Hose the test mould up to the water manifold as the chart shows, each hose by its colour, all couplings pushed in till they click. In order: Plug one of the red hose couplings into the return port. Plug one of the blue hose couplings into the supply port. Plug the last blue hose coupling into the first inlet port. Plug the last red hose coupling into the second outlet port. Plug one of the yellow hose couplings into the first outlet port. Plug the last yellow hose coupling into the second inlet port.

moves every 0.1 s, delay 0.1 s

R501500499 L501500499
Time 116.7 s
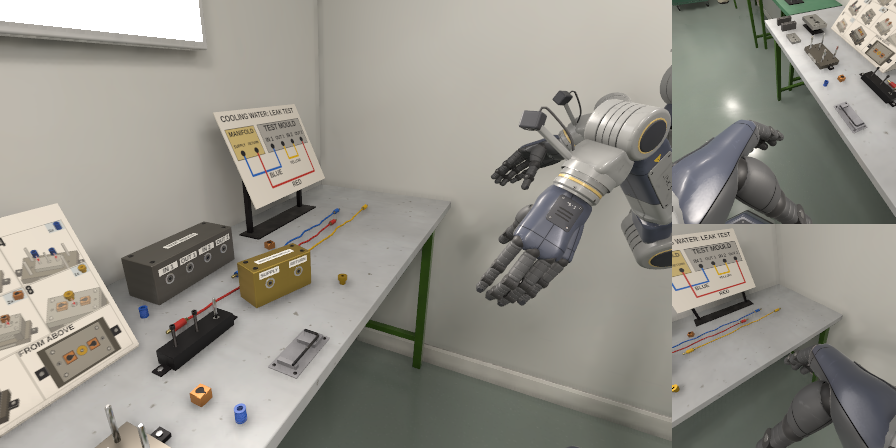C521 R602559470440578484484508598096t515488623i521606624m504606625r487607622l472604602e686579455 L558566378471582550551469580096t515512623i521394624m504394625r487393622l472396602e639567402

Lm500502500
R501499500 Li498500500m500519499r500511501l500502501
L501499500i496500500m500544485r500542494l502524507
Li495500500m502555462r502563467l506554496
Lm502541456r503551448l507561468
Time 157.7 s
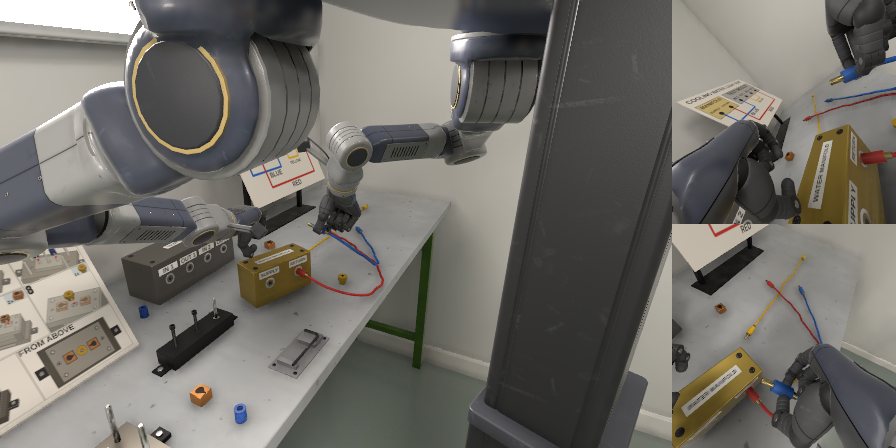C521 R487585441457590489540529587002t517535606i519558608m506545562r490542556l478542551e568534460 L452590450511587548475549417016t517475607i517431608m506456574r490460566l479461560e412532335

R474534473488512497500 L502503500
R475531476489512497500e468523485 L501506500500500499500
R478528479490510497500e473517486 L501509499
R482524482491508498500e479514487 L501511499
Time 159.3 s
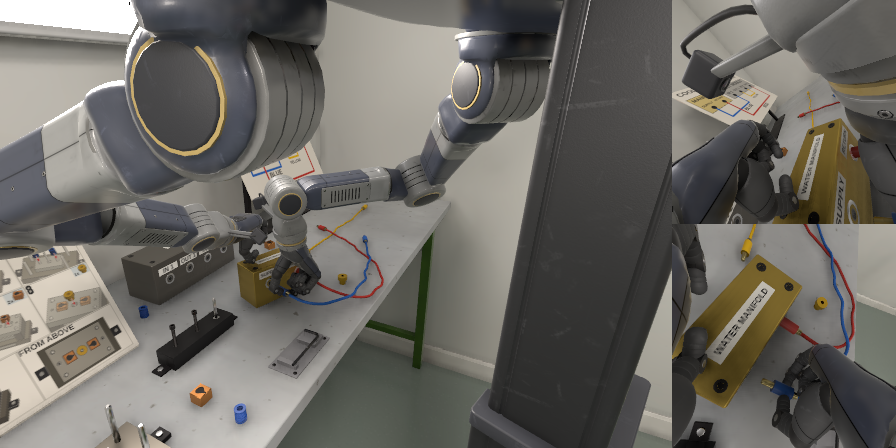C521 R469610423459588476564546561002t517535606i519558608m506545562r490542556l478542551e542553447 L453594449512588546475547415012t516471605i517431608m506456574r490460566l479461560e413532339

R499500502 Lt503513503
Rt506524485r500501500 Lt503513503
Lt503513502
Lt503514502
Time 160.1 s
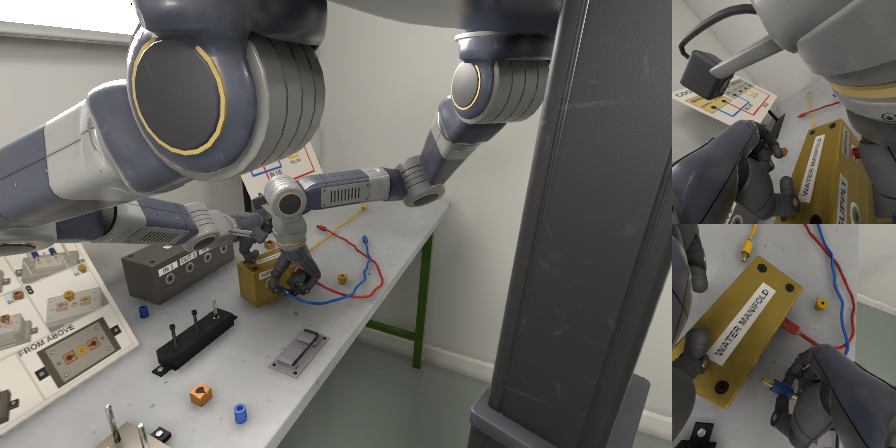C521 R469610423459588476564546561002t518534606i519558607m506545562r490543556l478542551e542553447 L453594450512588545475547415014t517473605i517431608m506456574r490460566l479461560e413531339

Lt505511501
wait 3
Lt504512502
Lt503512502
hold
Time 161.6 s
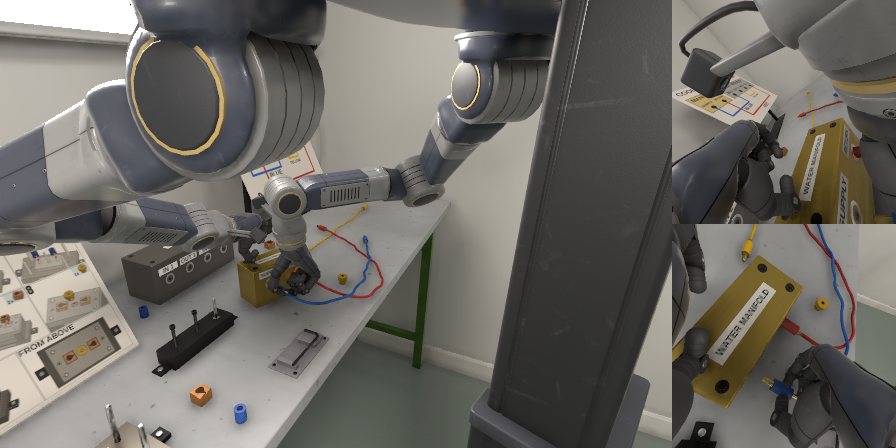C521 R468610423459588476564546561002t519534606i519558607m506545562r490543556l478542551e542553447 L452594450512588545475547415013t518472604i517431608m506456574r490460566l479461560e413531339

R492502510498502499500
R494501508
R494501508
R494501507
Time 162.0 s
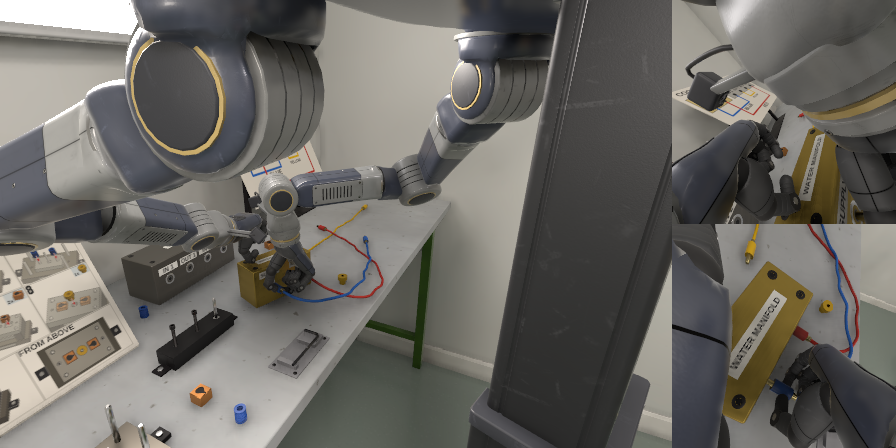C521 R465611426460588475566547558002t519534606i519558607m506545562r490543556l478542551e540553447 L452594450512588545475547415013t518472604i517431608m506456574r490460566l479461560e413531339

hold
R498500504
hold
hold
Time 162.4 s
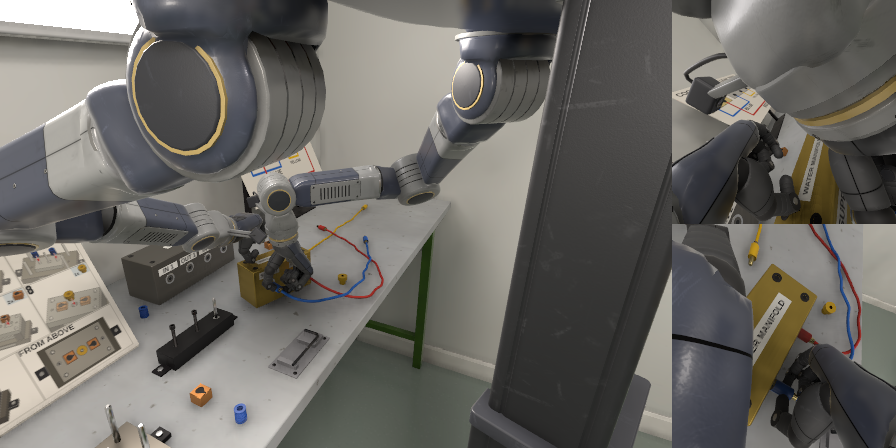C521 R465611427460588474566547558002t518534606i519558607m506545562r490543556l478542551e539553447 L452594450512588545475547415013t517472604i517431608m506456574r490460566l479461560e413531339

R494500507
R491499510
R490499511
R490499511e494493503
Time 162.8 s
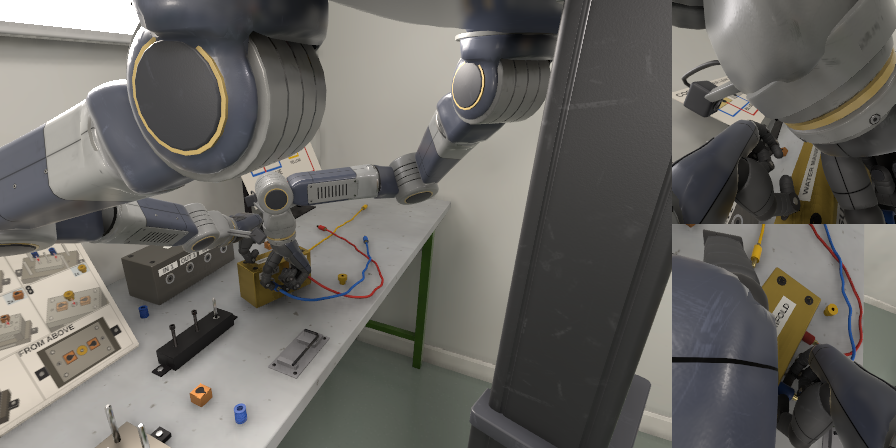C521 R463611428460588474567547558002t517535606i518558607m506545562r490543556l478542551e538552448 L452594450512588545475547415013t517472604i517431608m506456574r490460566l479461560e413531339

R489498512t504524484 Lt504512501
R488499512 Lt504512502
R490499509
hold
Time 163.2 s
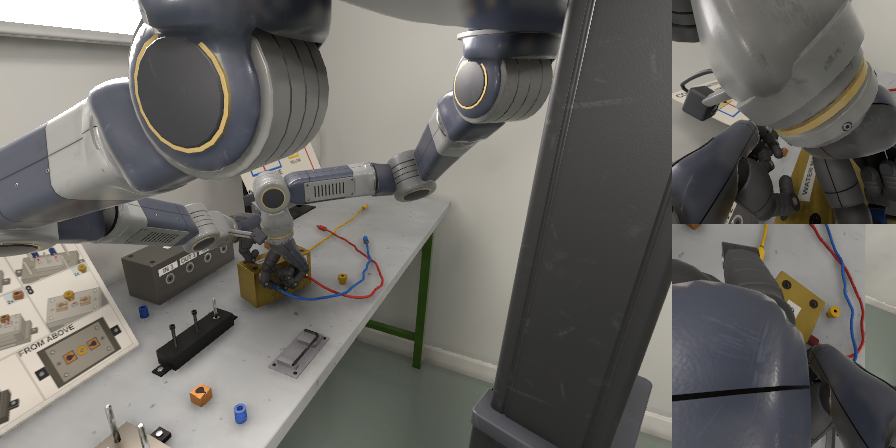C521 R462611430460588474567547558002t515535605i518559608m506545562r490543556l478542551e537551448 L453594450512588546475547416013t517472604i517431608m506456574r490460566l479461560e413531339

hold
R496499505 Lt504512501
R499500502 Lt504512502
R501501500
R501501499
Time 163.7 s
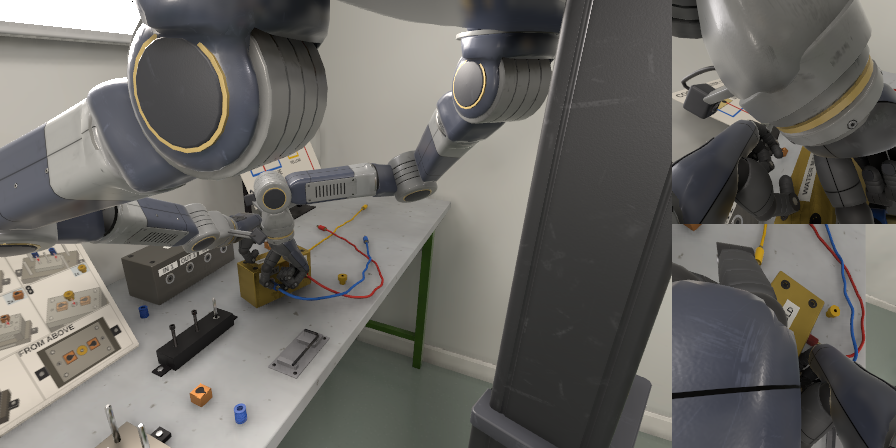C521 R462611430460588475567547558002t516535605i518558608m506545562r490543556l478542551e538551448 L452594450512588546475547416013t517472604i517431608m506456574r490460566l479461560e413531339

R500501501 Lt504511501
R498500502 Lt503512502
hold
hold
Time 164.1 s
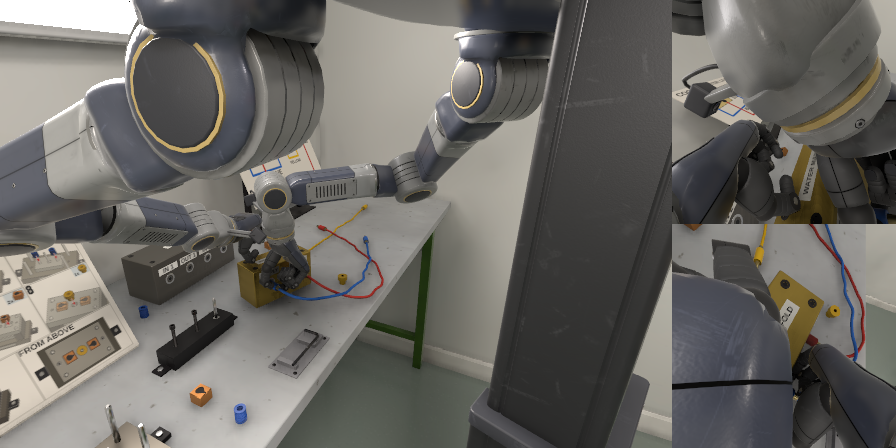C521 R463611429460588475566547558002t517535605i519558608m506545562r490543556l478542551e538551448 L452594450512588545475547415013t518472604i517431608m506456574r490460566l479461560e413531339

hold
Lt503511501
Lt503512502
hold
hold
Lt504512501
Lt504512502
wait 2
Lt503512501
Lt503512502
Rt503521486i505477484
Rt501510495i502488494 L501516499
Rt500499500i500499500 L501510499t504512501
R501493502t500498500i500501500 L501501498t504512502
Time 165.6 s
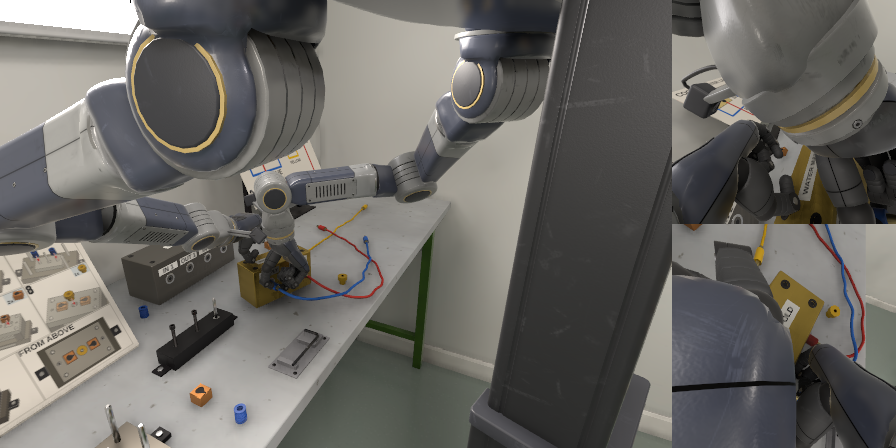C521 R463611430460588475566547558002t516535605i518559608m506545562r490543556l478542551e538551448 L452594450512588545475547415013t517472604i517431608m506456574r490460566l479461560e413531339

R505483503t501497500i500502499 L501492495
R509471504502499501500t501496500i500502499e506490510 L499483491t502508501
R512464505504497501500t500492501i499509499m500499504r500498502l500499501e506485513 L498475486t499500501
R509467509508494502500t500494501i499508500m500499506r500499504l501498505e505484513 L496473481502499500500t497494500
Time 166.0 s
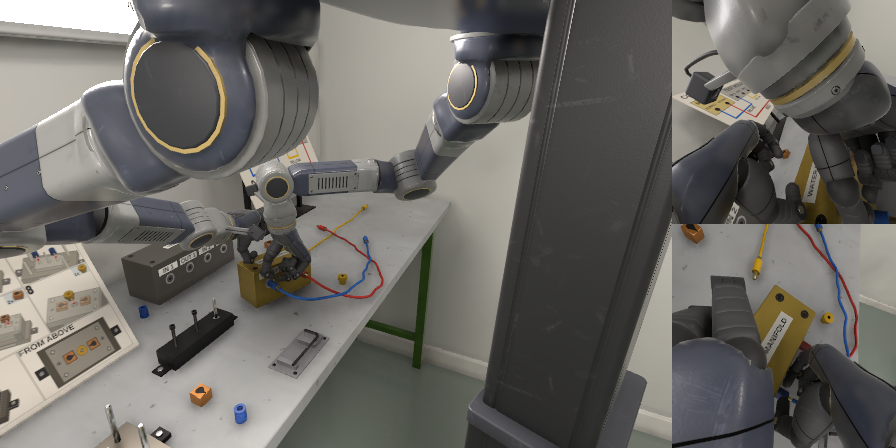C521 R464604432459588475566547559007t516531606i518561608m506545562r490543556l478542551e540550450 L452591449513587547475549416024t521483606i517431608m506456574r490460566l479461560e411530335

R504474515511491503500t500496500m500500506r500497505l500498504 L494475479501497500500t496493500
R500480518513489502500i500501500m500500506r500499506l501498504 L491475481500495501500t497494500
R498484518514489502500t501500500m500500505l501499504 L490474483500493502500
R497487518515489502500m500499504r500501503l501500504 L490473484501491502500t500498500
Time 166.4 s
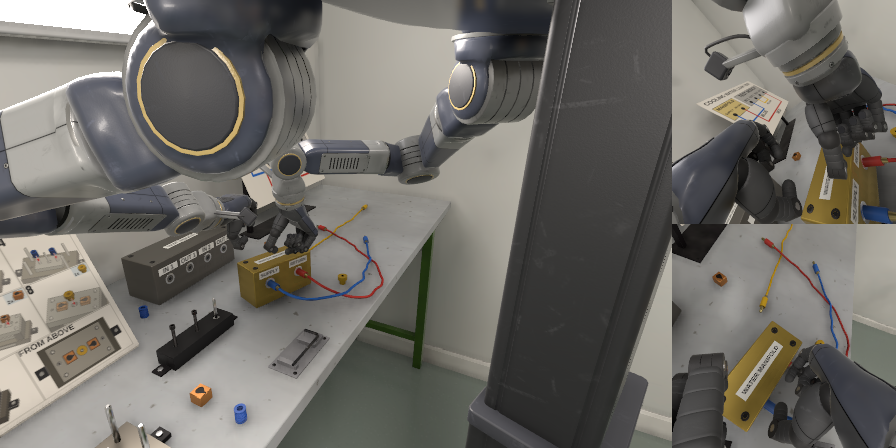C521 R466591438459590484556539573017t516525606i517569608m506544569r490540562l478539555e542543455 L449579440510587549479550416018t517476607i517431608m506456574r490460566l479461560e408525325

R498489517515489502500m500500503r500500502 L490472485501490502500
R498489517514489502500r500500502e503483509 L490473486501491502500
R497489517514489501500m500500501l500500501e503482509 L491476487501492503500
R497490518514489501500e502483507 L492479490501492503500
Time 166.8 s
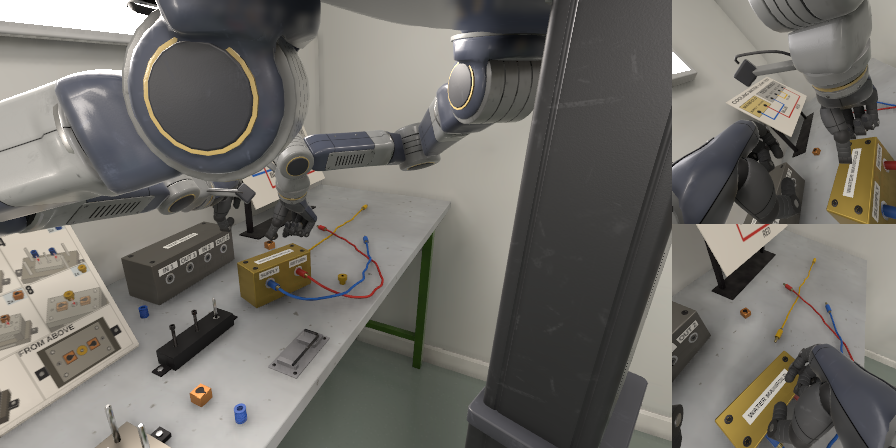C521 R465586446458591497541522588016t517525607i517569608m506544574r490540565l479539559e543536459 L443567434501586551489551414016t517474607i517431608m506456574r490460566l479461560e407525315

R497490518514489500500 L493482491501493502500
R497490517514489500500 L495485492501494501500
R497490516514489500500 L496488493501495501500
R499493511510493500500 L498492496
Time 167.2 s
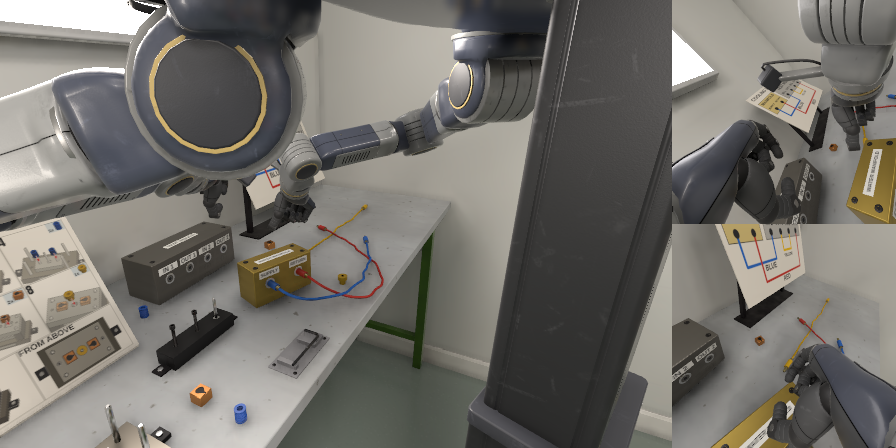C521 R463582454458590507527505596016t517525607i517569608m506544574r490540566l478539560e544528462 L440559430493585552496552414016t517474607i517431608m506456574r490460566l479461560e408525310

L500497498
hold
R500500499500500500500
hold
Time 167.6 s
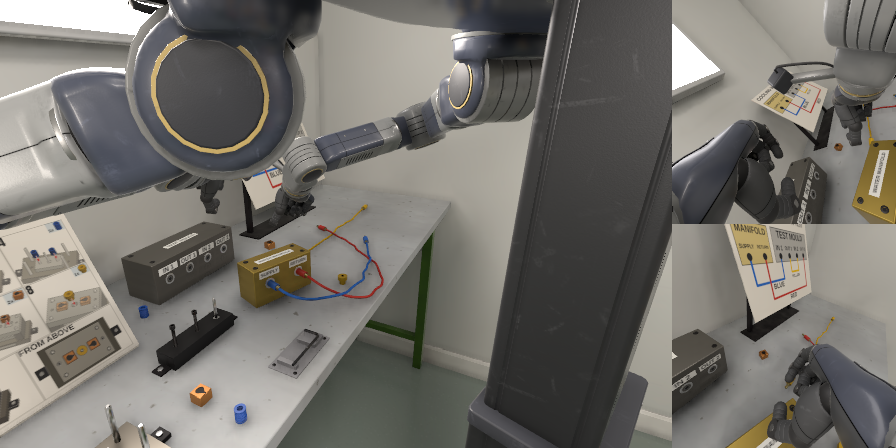C521 R463579458457589514519493598016t517525607i517569608m506544574r490540566l478539560e545526463 L439556429491585552499552415016t517474607i517431608m506456574r490460566l479461560e408525309

hold
hold
R502500497 L500500499
R502500496
hold
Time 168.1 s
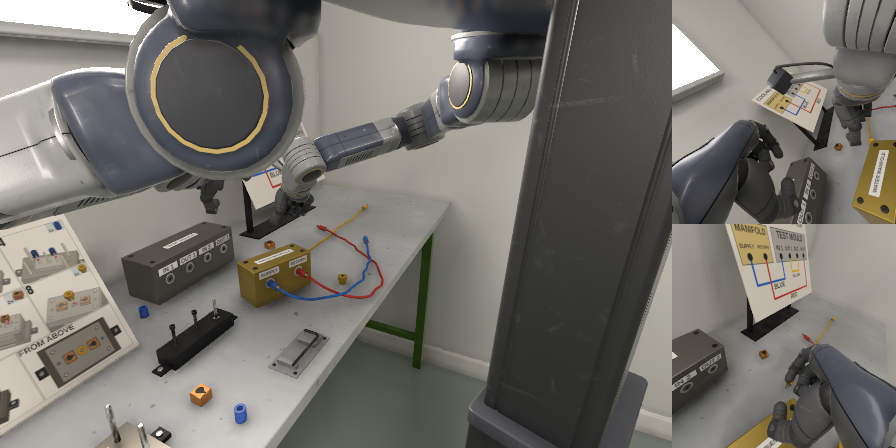C521 R462579458457589514519493598016t517525607i517569608m506544574r490540566l478539560e545526463 L438557429491585552499552415016t517474607i517431608m506456574r490460566l479461560e408525309

R501499499 L501500499
hold
hold
B501498500
B502493501
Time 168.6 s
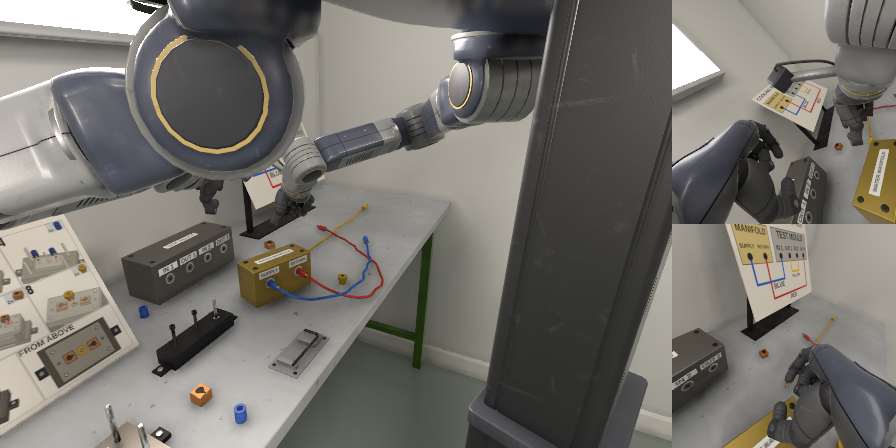C521 R463579457457589514519493598016t517525607i517569608m506544574r490540566l478539560e545526463 L438557429491585552499552415016t517474607i517431608m506456574r490460566l479461560e408525309

B505485503
B507477505
B510470506
B512463506
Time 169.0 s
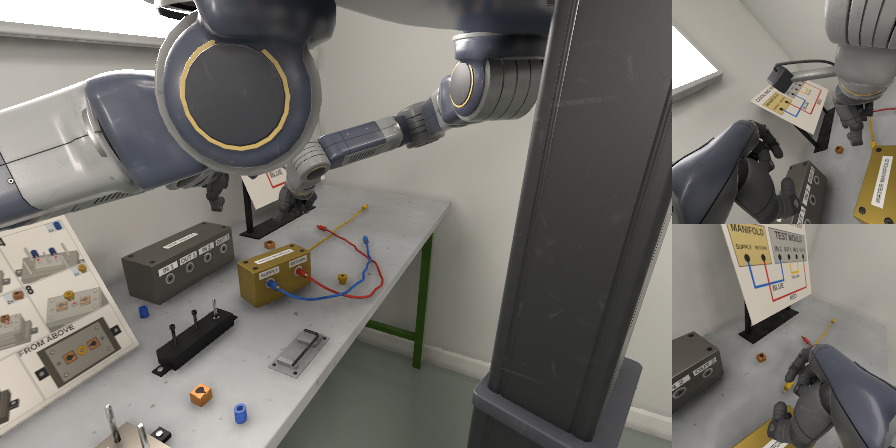C521 R464579462457589514518493598016t517525607i517569608m506544574r490540566l478539560e547526469 L440557433491585552500553415016t517474607i517431608m506456574r490460566l479461560e411525313

B514456507
B516450509
B518446510
B520442511
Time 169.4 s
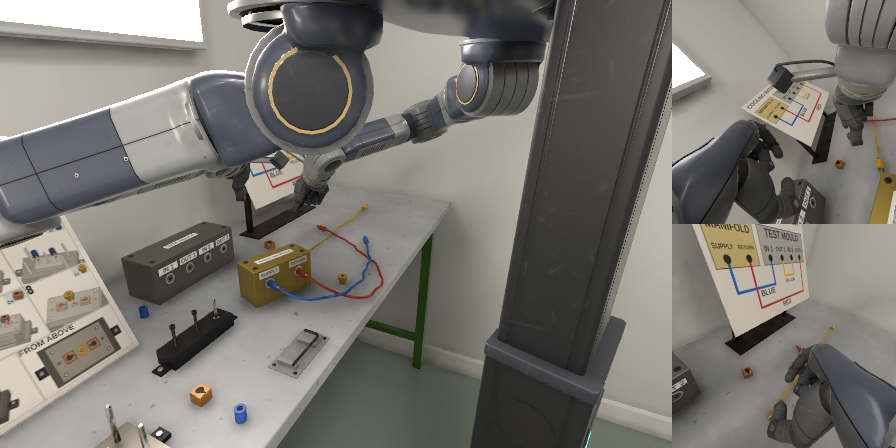C521 R471579478457589513516493599016t517525607i517569608m506544574r490540566l478539560e553526487 L447557449490585552501552415016t517474607i517431608m506456574r490460566l479461560e421525328

B521439511
B521436511
B521435512
B522434512
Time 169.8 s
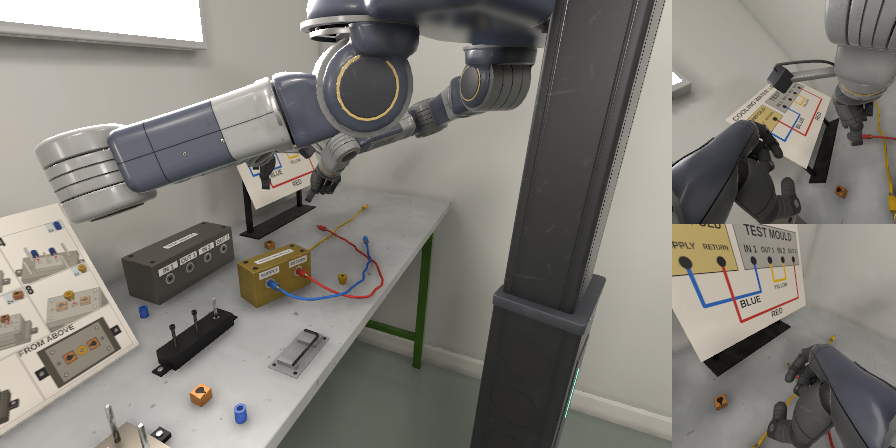C521 R480580505457589511512493599016t517525607i517569608m506544574r490540566l478539560e560526513 L457557475488585551505552415016t517474607i517431608m506456574r490460566l479461560e434525350

B522435512
B521436512
B520439511
B519442510
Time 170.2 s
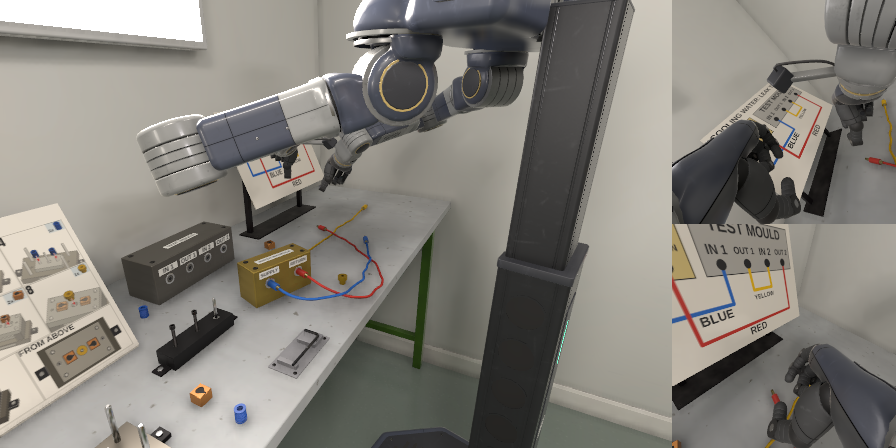C521 R487580530456589509508494599016t517525607i517569608m506544574r490540566l478539560e567526541 L466557499486585551508552415016t517474607i517431608m506456574r490460566l479461560e447525374

B518446510
B517451509
B515456508
B512462507
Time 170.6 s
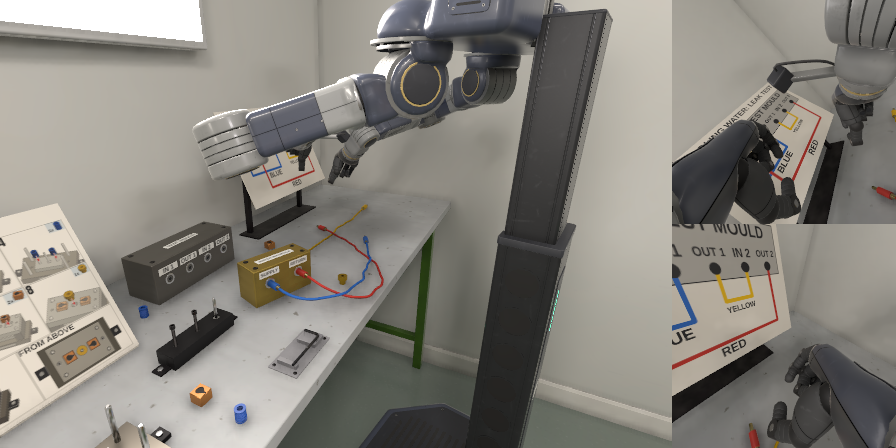C521 R492580549456589508506494600016t517525607i517569608m506544574r490540566l478539560e573526565 L472557517484585550510552415016t517474607i517431608m506456574r490460566l479461560e458525394

B509469505
B507477504
B505485503
B503493502
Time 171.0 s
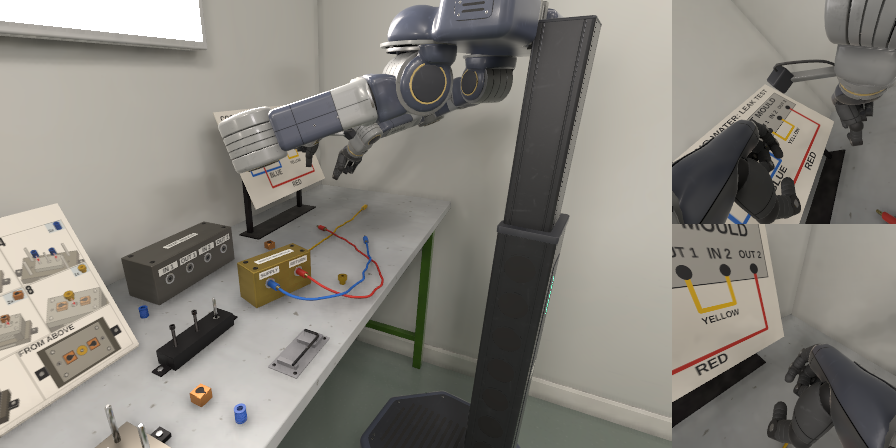C521 R496580562456589507504494600016t517525607i517569608m506544574r490540566l478539560e576526579 L476557531483585550512552415016t517474607i517431608m506456574r490460566l479461560e464525406

hold
hold
hold
hold
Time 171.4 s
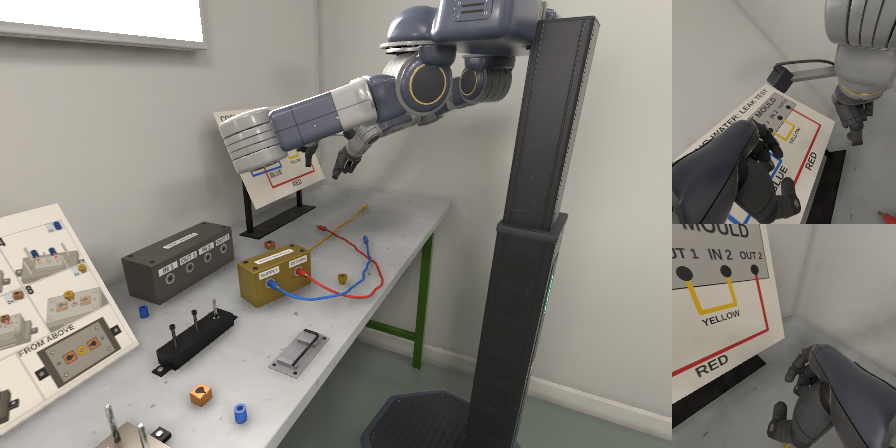C521 R495579562456589507503493600016t517525607i517569608m506544574r490540566l478539560e575526581 L475557530483585550512552416016t517474607i517431608m506456574r490460566l479461560e464525407

hold
hold
hold
hold
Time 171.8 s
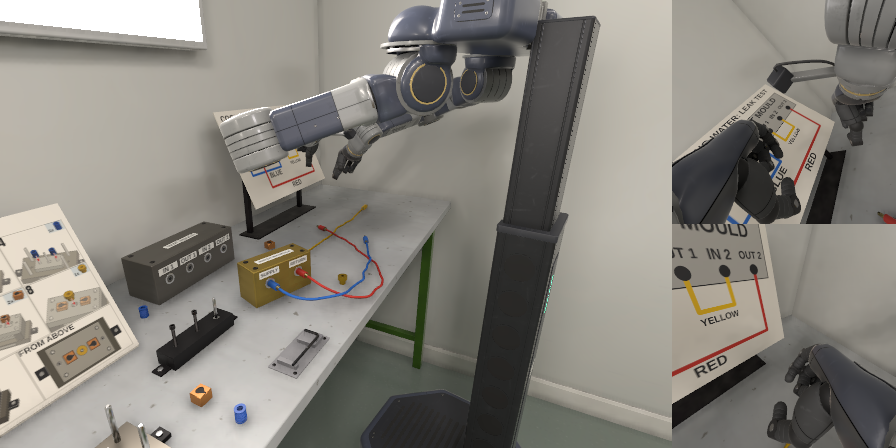C521 R495579563456589507504493600016t517525607i517569608m506544574r490540566l478539560e576526581 L476557531483585550512552416016t517474607i517431608m506456574r490460566l479461560e464525407

R504497500503493500500
R508494502507486499500
R509493503508483499500
R509493503508483500500e519480509
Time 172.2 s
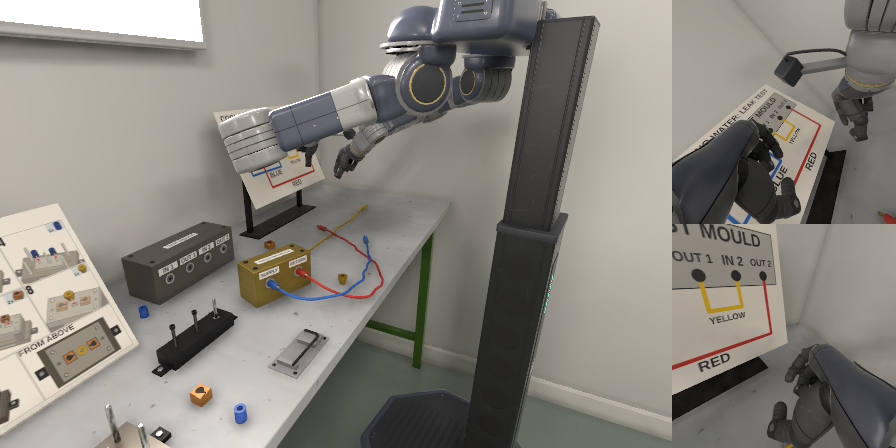C521 R497578563456589507490487599016t517525607i517569608m506544574r490540566l478539560e579524583 L476557531483585550512552416016t517474607i517431608m506456574r490460566l479461560e464525407

R509493503508483500500e520479508
R508493503508483500500e521478507
R508493503508483499500
R508493503508484499500
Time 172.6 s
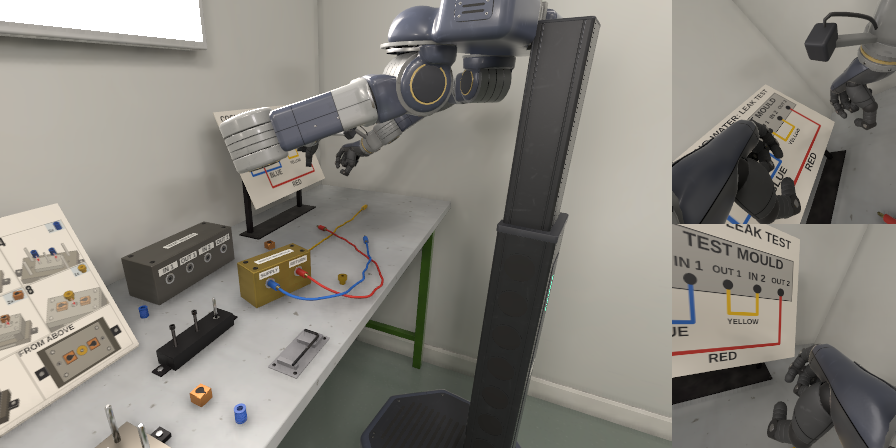C521 R500575565454589506465475590016t517525607i517569608m506544574r490540566l478539560e588515586 L476557531483585550512552416016t517474607i517431608m506456574r490460566l479461560e464525407

R508493502507484500500
R509493502507483500500e522477501
R509493503508483500500
R508493503508484500500
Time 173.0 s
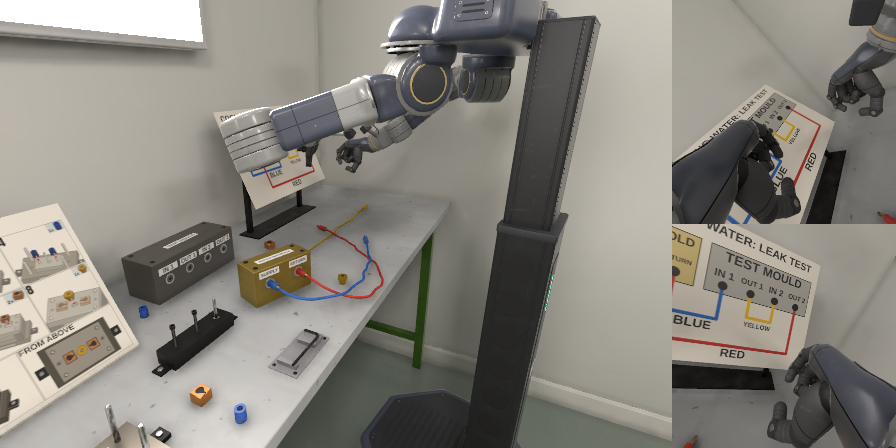C521 R504572566454589505443466575016t517525607i517569608m506544574r490540566l478539560e598505587 L476557531483585550512552416016t517474607i517431608m506456574r490460566l479461560e464525407

R508493503508484500500
R508493503508483500500
R508493503508483500500e522484495
R508493503508484500500
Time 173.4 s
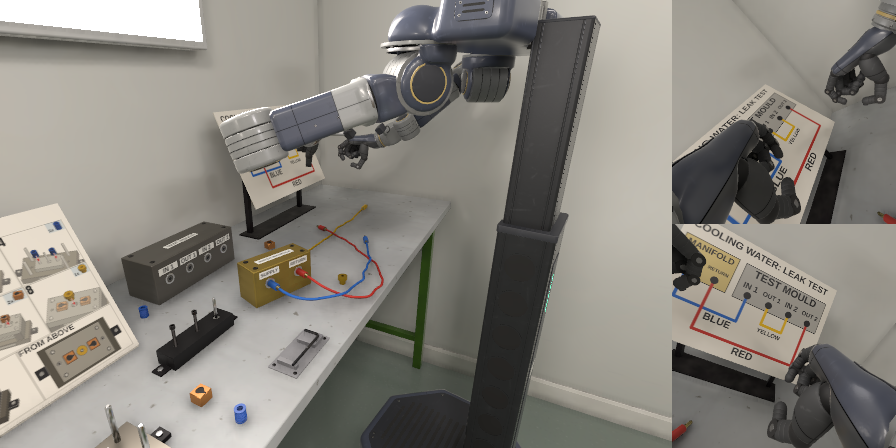C521 R507569568453588504426458553016t517525607i517569608m506544574r490540566l478539560e608498586 L476557531483585550512552416016t517474607i517431608m506456574r490460566l479461560e464525407

R508493503508484500500
R508492503508484500500
R508493502508484500500
R508493502508483501500
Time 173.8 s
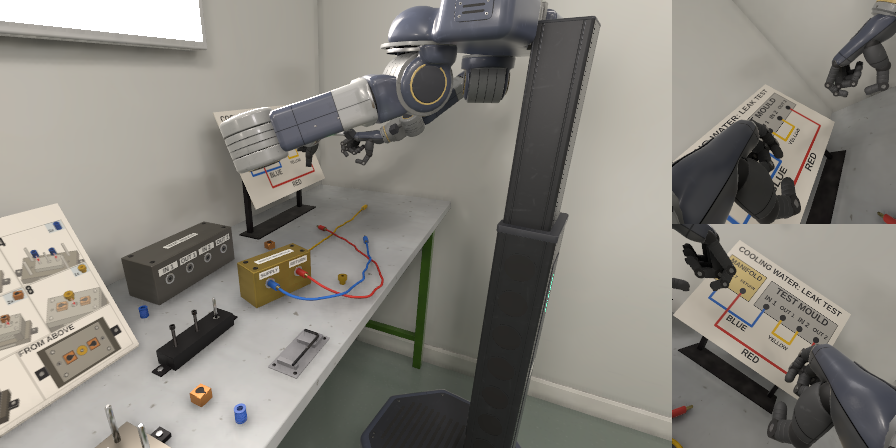C521 R510566569453588504416453528016t517525607i517569608m506544574r490540566l478539560e619494583 L476557531483585550512552416016t517474607i517431608m506456574r490460566l479461560e464525407

R508493502508483501500
R508493503508484500500
R508493503508484500500
R508493503508484500500
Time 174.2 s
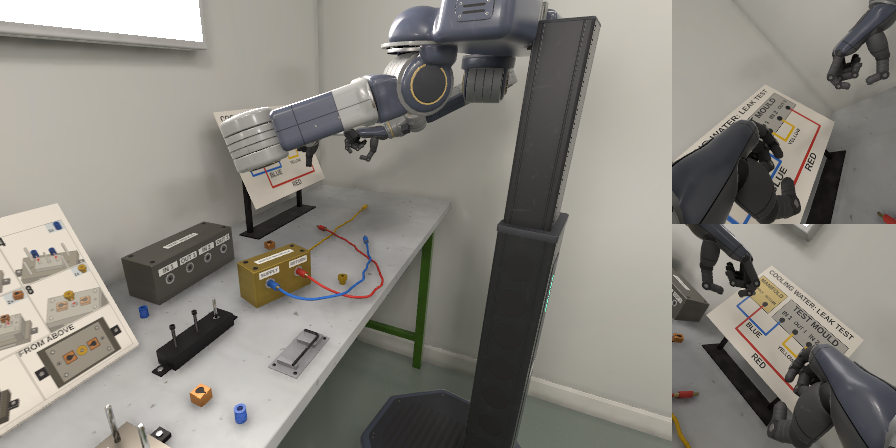C521 R514564571451587503413451500016t517525607i517569608m506544574r490540566l478539560e631500578 L476557531483585550512552416016t517474607i517431608m506456574r490460566l479461560e464525407

R508493502509484500500
R508493502509483500500e510528491
R508493502508483500500
R508494502507485500500
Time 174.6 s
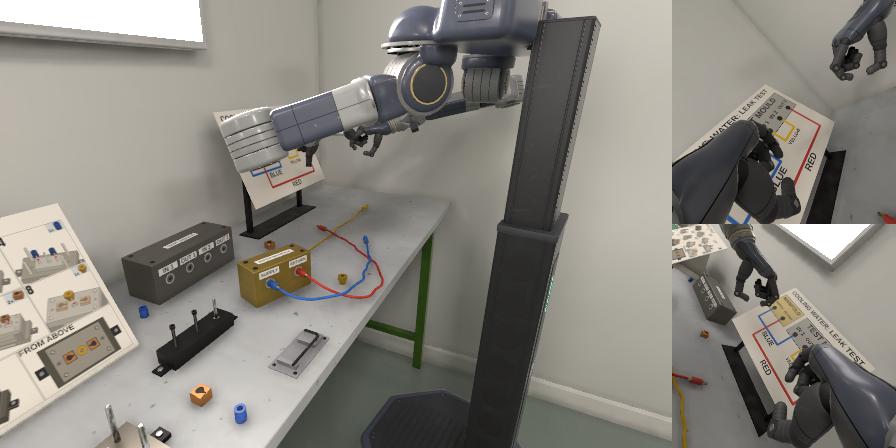C521 R517561572451587503416453471016t517525607i517569608m506544574r490540566l478539560e639512573 L476557531483585550512552416016t517474607i517431608m506456574r490460566l479461560e464525407

R505496500504491500500
R502498499502497500500
hold
hold
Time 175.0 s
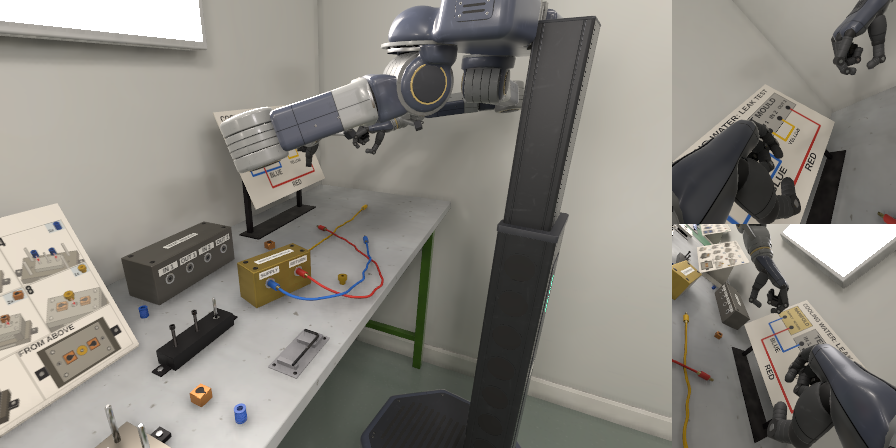C521 R519559573450587502420455459016t517525607i517569608m506544574r490540566l478539560e639516572 L476557531483585550512552416016t517474607i517431608m506456574r490460566l479461560e464525407

hold
hold
R500500498
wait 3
L501500499
L503503501499498497500
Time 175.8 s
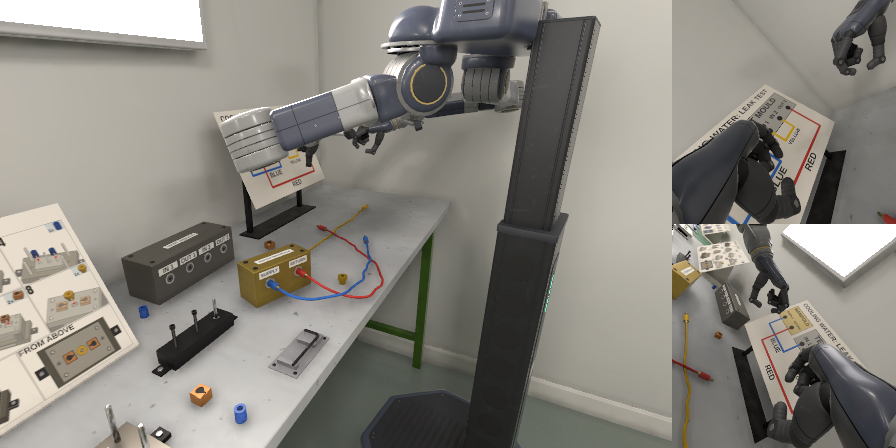C521 R518560573451587502420455459016t517525607i517569608m506544574r490540566l478539560e639516572 L476557531483585550512552416016t517474607i517431608m506456574r490460566l479461560e464525407

L506510503497496493500e498503511
L509517506496493489500e497504517
L514523508494490484500e497506524
L518530509492487481500e497508530
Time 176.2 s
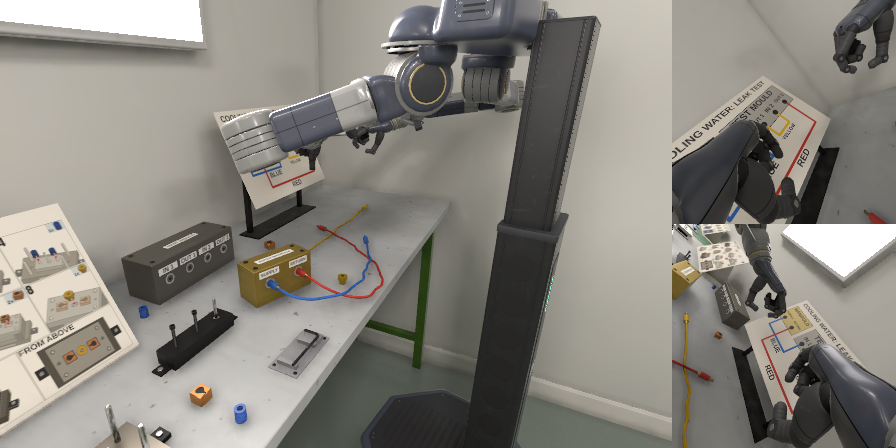C521 R518560573451587502420455460016t517525607i517569608m506544574r490540566l478539560e639516572 L478561532489588546522547415016t517474607i517431608m506456574r490460566l479461560e464527412

L523535508490484480500e498509535
L528539506489481479500e501511539
L532541503488478479500e504511543
L534543498487475482500e508513545
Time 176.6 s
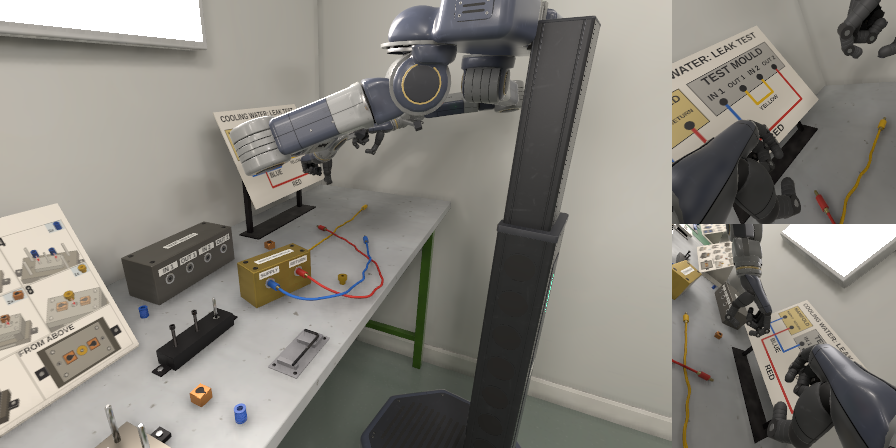C521 R518560573451587502420455460016t517525607i517569608m506544574r490540566l478539560e639516572 L489577536508594532553523419016t517474607i517431608m506456574r490460566l479461560e463531427

L535542493486473485500e512514545
L535540488487472489500e516514544
L533537483488472494500e518513542
L530532479489473498500e520512539
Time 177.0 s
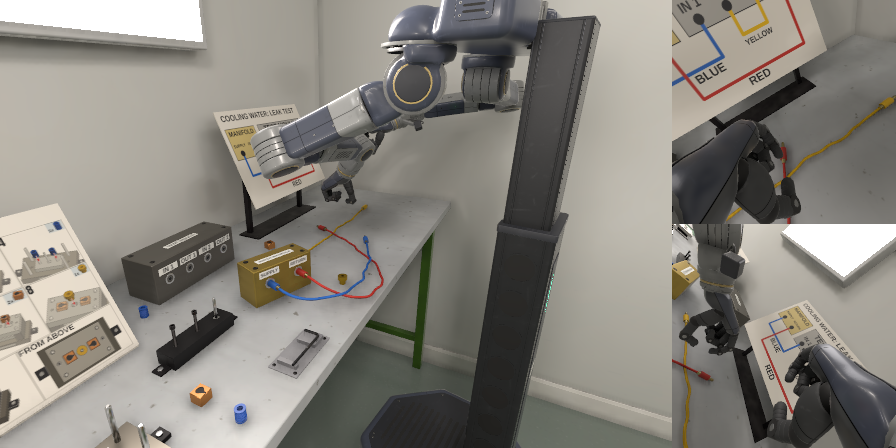C521 R519560573451587502420455460016t517525607i517569608m506544574r490540566l478539560e639516572 L504596533521596519583493445016t517474607i517431608m506456574r490460566l479461560e469537446

L526525476491475502500e522511535
L522519476493478505500e522510529
L517515477495481507500e521509524
L513510479496484507500e519508520
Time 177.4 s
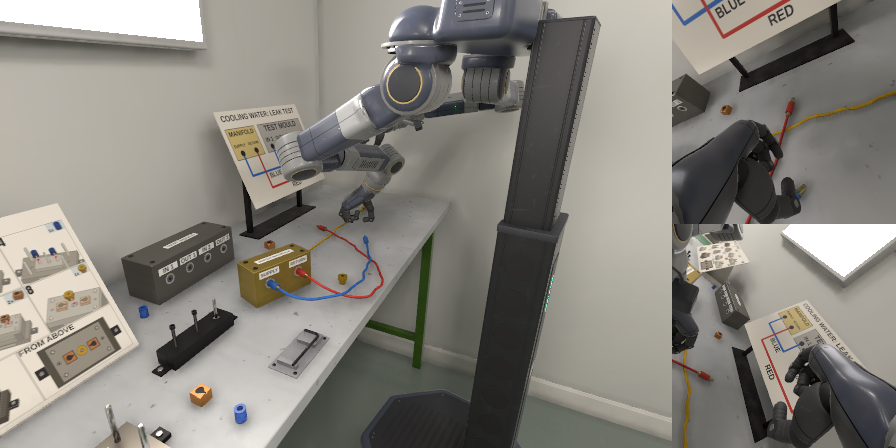C521 R519560573450587502420455460016t517525607i517569608m506544574r490540566l478539560e639516572 L516608523513598513598489482016t517474607i517431608m506456574r490460566l479461560e478543461

L510506483498488507500e515506515
L507503488499492505500e511504510
L504501493500496503500
hold
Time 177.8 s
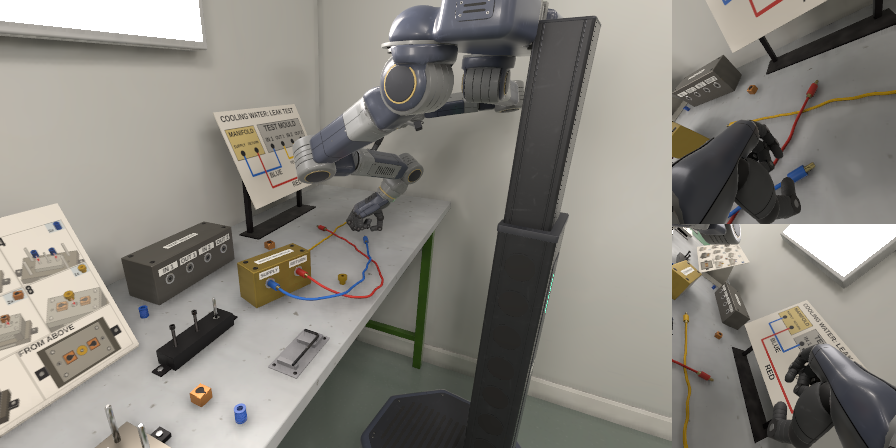C521 R519560573450587502420455460016t517525607i517569608m506544574r490540566l478539560e639516573 L520611516501599511600499501016t517474607i517431608m506456574r490460566l479461560e485545467

L500500498
hold
hold
hold
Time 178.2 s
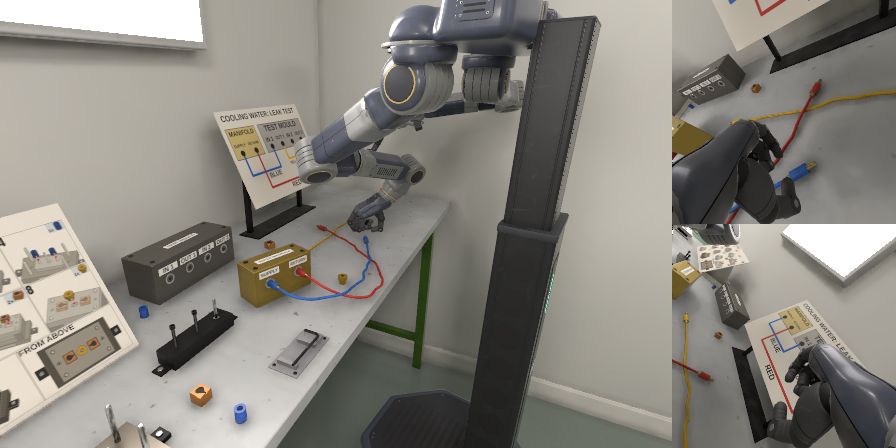C521 R519560573450587502420455460016t517525607i517569608m506544574r490540566l478539560e639516573 L520611515500599511600500502016t517474607i517431608m506456574r490460566l479461560e486546468

hold
hold
L499499498
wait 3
L501511500499499501500t500496500i500505500
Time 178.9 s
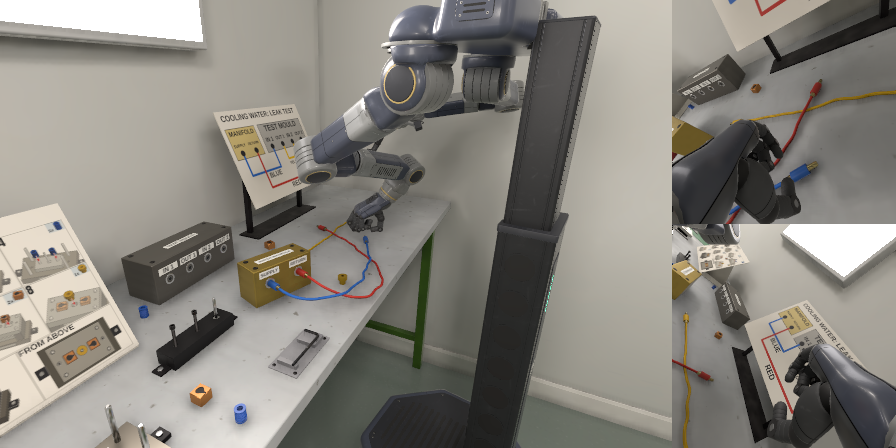C521 R519560573450587502420455460016t517525607i517569608m506544574r490540566l478539560e639516573 L520611515500599511600500502016t517474607i517431608m506456574r490460566l479461560e485546467

L501523500
L501524500500500500500i501505500e506506501
L501518499t500498500i501505500
L500509498t500498500i501505500
